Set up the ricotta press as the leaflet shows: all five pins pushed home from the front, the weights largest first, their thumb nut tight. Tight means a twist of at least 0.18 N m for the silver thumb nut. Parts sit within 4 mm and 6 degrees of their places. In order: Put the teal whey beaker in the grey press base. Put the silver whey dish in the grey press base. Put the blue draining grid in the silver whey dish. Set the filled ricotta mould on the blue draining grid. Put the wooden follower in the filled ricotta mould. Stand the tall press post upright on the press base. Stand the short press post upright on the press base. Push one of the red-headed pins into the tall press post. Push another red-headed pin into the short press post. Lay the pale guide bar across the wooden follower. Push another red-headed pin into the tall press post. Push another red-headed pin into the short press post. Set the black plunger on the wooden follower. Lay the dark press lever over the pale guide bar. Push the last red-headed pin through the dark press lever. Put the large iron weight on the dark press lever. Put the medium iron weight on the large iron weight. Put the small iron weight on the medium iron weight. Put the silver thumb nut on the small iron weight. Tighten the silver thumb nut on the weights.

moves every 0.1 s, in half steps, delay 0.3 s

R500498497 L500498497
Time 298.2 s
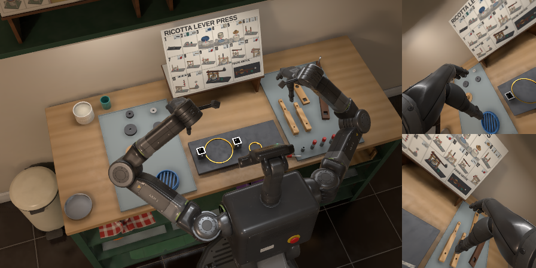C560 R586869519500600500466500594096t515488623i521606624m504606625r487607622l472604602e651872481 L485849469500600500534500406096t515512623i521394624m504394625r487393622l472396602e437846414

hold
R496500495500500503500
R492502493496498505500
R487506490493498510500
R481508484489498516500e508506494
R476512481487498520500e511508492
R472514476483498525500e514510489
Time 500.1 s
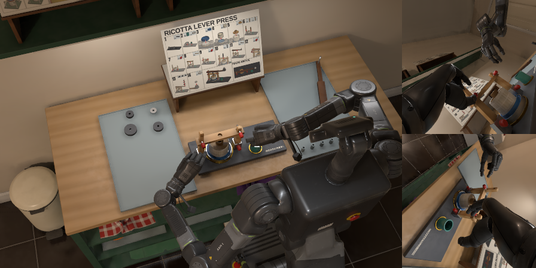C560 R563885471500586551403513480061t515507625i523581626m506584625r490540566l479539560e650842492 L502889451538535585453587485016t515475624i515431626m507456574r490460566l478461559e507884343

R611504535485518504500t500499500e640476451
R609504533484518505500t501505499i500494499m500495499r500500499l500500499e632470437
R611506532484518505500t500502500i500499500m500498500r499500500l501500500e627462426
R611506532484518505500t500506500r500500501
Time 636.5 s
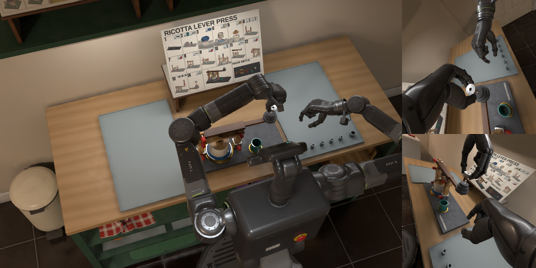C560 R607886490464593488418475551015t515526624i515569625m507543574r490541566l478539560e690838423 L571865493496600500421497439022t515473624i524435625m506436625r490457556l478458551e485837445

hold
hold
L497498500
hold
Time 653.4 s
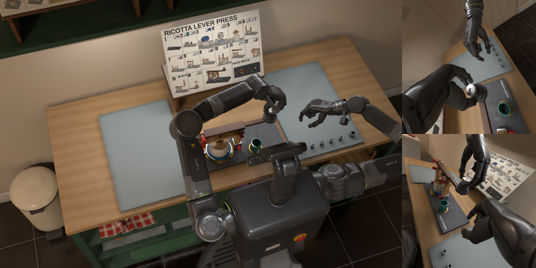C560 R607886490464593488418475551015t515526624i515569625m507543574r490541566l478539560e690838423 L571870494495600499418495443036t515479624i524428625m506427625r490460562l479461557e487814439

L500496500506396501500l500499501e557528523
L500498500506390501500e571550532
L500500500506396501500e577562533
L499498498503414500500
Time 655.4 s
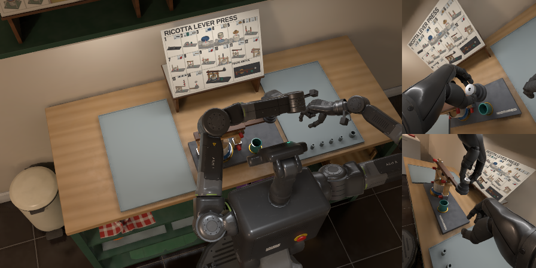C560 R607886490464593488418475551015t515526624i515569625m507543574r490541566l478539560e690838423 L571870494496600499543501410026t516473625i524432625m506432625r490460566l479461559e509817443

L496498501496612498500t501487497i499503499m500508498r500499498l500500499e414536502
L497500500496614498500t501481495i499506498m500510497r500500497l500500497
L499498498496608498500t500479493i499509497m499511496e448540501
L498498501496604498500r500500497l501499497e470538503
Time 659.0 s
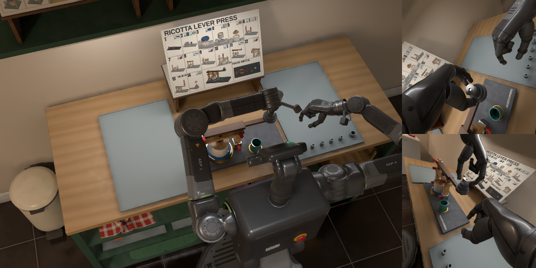C560 R607886490464593488418475551015t515526624i515569625m507543574r490541566l478539560e690839423 L571870494496600498471497404037t515480625i524427625m506427626r490460565l479461558e491812439

L498498497501436502500
L496498495498466501500
hold
hold
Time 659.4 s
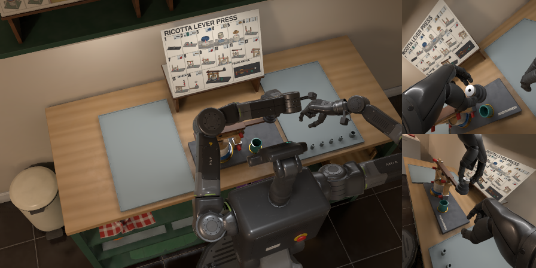C560 R607886490464593488418475551015t515526624i515569625m507543574r490541566l478539560e690838423 L571870494497600500538501408037t515480625i524427625m507427626r490460566l479461560e506816443

hold
hold
hold
hold
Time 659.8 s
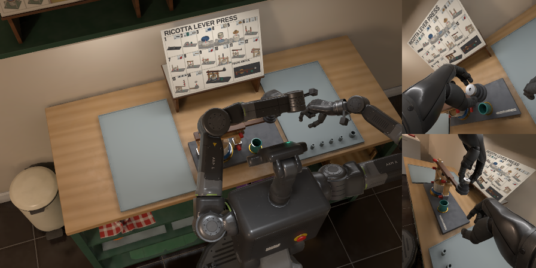C560 R607886490464593488418475551015t515526624i515569625m507543574r490541566l478539560e690838423 L571870494497600499546500411037t515480625i524427625m507427626r490460566l479461560e510817443

L500500500
hold
hold
hold
Lt500494500i500504501m500506500
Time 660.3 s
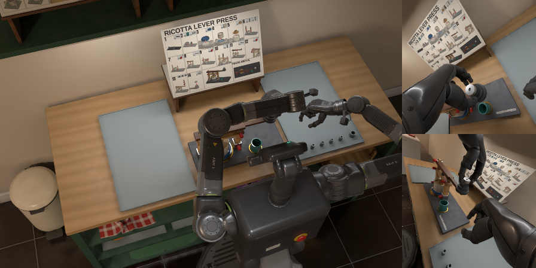C560 R607886490464593488418475551015t515526624i515569625m507543574r490541566l478539560e690838423 L571870494497600498546500411037t515480625i524427625m507427626r490460566l479461560e510817443

L498498497502502499500
L495498496503502500500t500495500i500505500m500506500
L495496496503506500500t500495500i500507500m500506500
L495496496501522502500t499500500i500506500m500501500
L496498498498544501500t500501500i500506500
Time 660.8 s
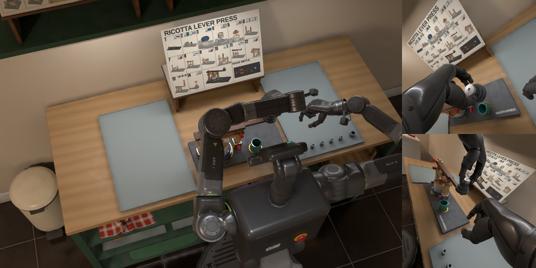C560 R607886490464593488418475551015t515526624i515569625m507543574r490541566l478539560e690838423 L571870494497600499546500411029t515475625i524430626m507432626r490460566l479461560e510817443

L497498500497574500500t500497499i499502499m499503498
L497498500496600498500t500488497i499504498m499507497r500500499l500500499
L496498501496612498500t500480495i498507498m499510497r500500497l500500497e410540502
L496498501496616498500t500477493i499510497m500511496l501500497
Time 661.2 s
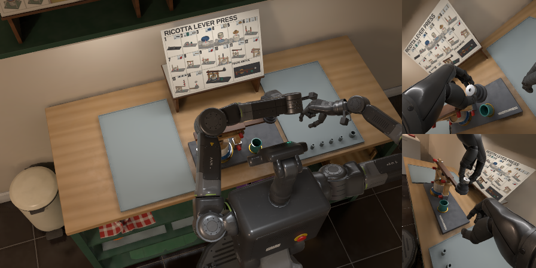C560 R607886490464593488418475551015t515526624i515569625m507543574r490541566l478539560e690838423 L571870494496600500532501405026t515475625i524436626m507434626r490460566l479461560e505817443

L497498500496610498500t500479494r500500497
L497498500496604498500t499480494r500500497l501499498
L498498501496600498500m500512496l500500498e492554509
L498498501496598498500r499500497l500500498e512534509
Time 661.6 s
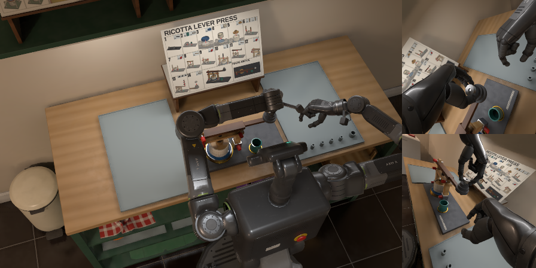C560 R607886490464593488418475551015t515526624i515569625m507543574r490541566l478539560e690838423 L571870494496600499470498405022t517472624i524436626m506435625r490460564l479461558e488824443

L498498501496598498500i498509497l500500498
L499498498496604498500r500499497l500499498e563526518
L499500498493606498500e588500514
L499498498496592498500e593474508
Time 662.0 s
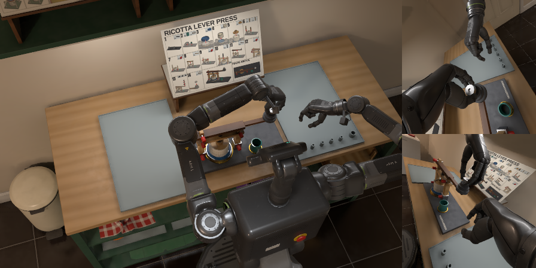C560 R607886490464593488418475551015t515526624i515569625m507543574r490541566l478539560e690839423 L571870494496600500415496448021t517472624i525437625m507435626r491460561l479461555e485834445

L499498498499570498500r499499498l500499498
L499498496500538500500
L498498497
L496498498500502500500t498483495i498507498m499510496r500498499l500499499
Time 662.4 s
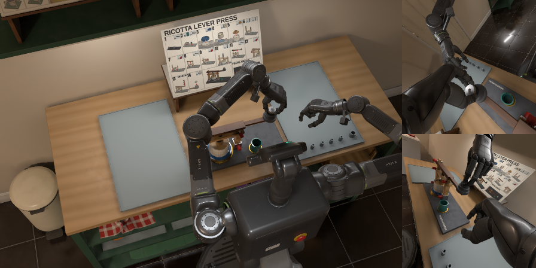C560 R607886490464593488418475551015t515526624i515569625m507543574r490541566l478539560e690839423 L571870494497600499403497522021t517472625i524438625m507435626r490459558l479460553e499835447

Lt498485496i499506499m499509497
hold
Li499506498
Lt498488497i499505498m500507497
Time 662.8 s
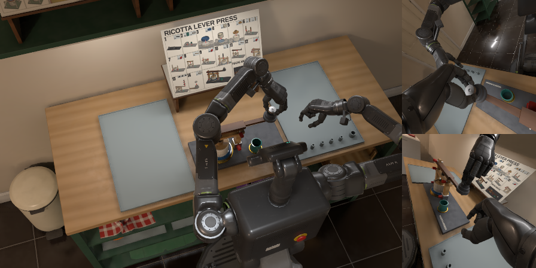C560 R607886490464593488418475551015t515526624i515569625m507543574r490541566l478539560e690839423 L571870494497600499408498538021t516473625i524437625m507435626r490458556l478458551e505834448

L499498498501500502500t499495499i500502499m500503499
Lt501500500i500499500m500499500
L500498497501500502500t500501500i500498500m500499500
L499500496501496502500t500501500i500498500m500498500
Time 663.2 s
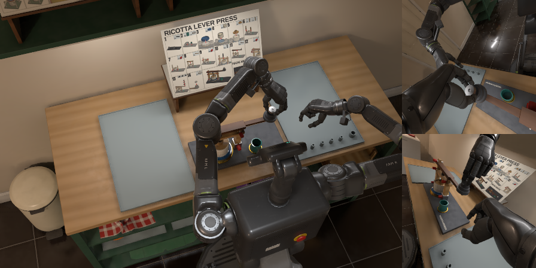C560 R607886490464593488418475551015t515526624i515569625m507543574r490541566l478539560e690839423 L571870494497600499408498538022t516473625i524437625m506435626r490457555l478458550e505835448

L498500497501480502500t500502500i500498500m500498500e476490498
L496498498501456502500t500505499i500494500m500495500r500501501l500501501
L496496498503426500500t499506499i499492500m500494499r500502504l500502504
L498496497504402499500t499503500r500503505l501502506e414452479
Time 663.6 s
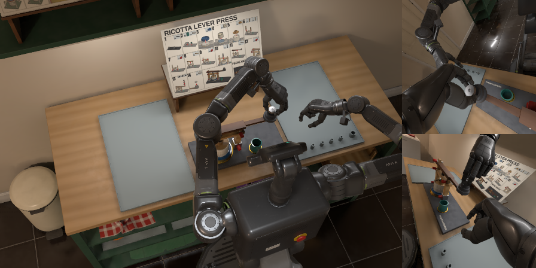C560 R607886490464593488418475551015t515526624i515569625m507543574r490541566l478539560e690839423 L571870494496600499408497538025t516475625i524436625m506434626r490457555l478458550e505834448

L498498497504396499500m500498500r500501506l501501503
L500496497504400499500r500501503l501500502
L502498496504406499500r500500502l500500502
L500498497504410499500r500500502e511424472
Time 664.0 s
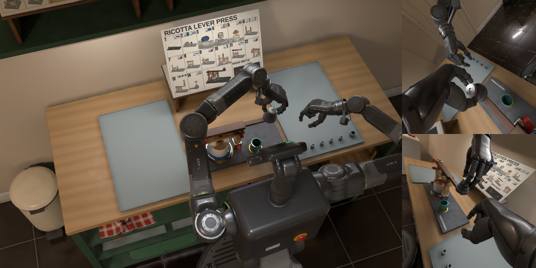C560 R607886490464593488418475551015t515526624i515569625m507543574r490541566l478539560e690839423 L571870494495600499400495502037t516480624i524428625m506428625r490458558l478460553e491829445

L498498497504412499500i500501500r500500502l500500502e521454484
L499498498503408500500r500500502e527488500
L499498498503402500500r500500502l501500501e545510514
L500498500506394501500r500500502l501500501e561532525
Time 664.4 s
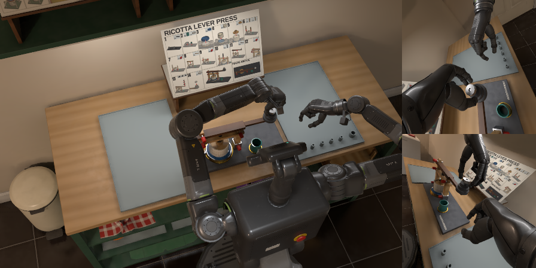C560 R607886490464593488418475551015t515526624i515569625m507543574r490541566l478539560e690839423 L571870494495600499426496432038t515480625i524427625m506427626r490460563l478460557e487813439

L498496501506388501500e575534524
L500496500506396501500l500501501e583536521
L499496498503412500500
L498500497501442502500
